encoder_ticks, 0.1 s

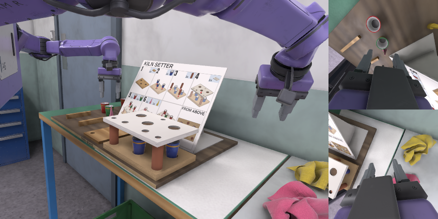R joints 106 43 64 59 -28 -69 -31, 696 -288 186, 34 45 -83, 80 -60 0, 52. L joints 57 76 122 118 46 115 -112, 434 330 115, 0 -1 -100, 92 -40 0, 60. Torso joints 748. Base. Camera 246 -637 307, 42 87 -25, 91 -42 6
3249,2536,2771,2718,1732,1267,1697,52,2701,2911,3436,3389,2569,3353,773,60,748,0,0,2048

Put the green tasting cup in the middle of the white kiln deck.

3248,2536,2771,2717,1732,1267,1696,52,2679,2934,3420,3368,2587,3293,787,60,748,0,0,2048
